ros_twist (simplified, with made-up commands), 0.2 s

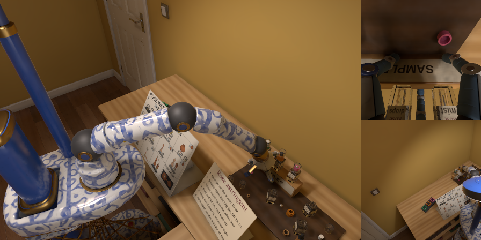R 751 -98 51, 44 13 -89, 16 96 23, 99, tips 0 -58 147, 50 28 147, -50 28 146. Base. Camera 217 -645 978, 19 71 -68, 96 -29 -4

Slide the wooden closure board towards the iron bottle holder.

twist: {linear: {x: 0.000, y: 0.000, z: 0.000}, angular: {x: 0.00, y: 0.00, z: 0.00}}
gripper: {position: 0.091}
thumb: {thumb_x: 0.000, thumb_y: 0.032, thumb_z: 0.000}
index: {index_x: -0.018, index_y: -0.009, index_z: 0.001}
middle: {middle_x: 0.023, middle_y: -0.009, middle_z: 0.000}
cmd_vel: {linear: {x: 0.000, y: 0.000}, angular: {z: 0.00}}
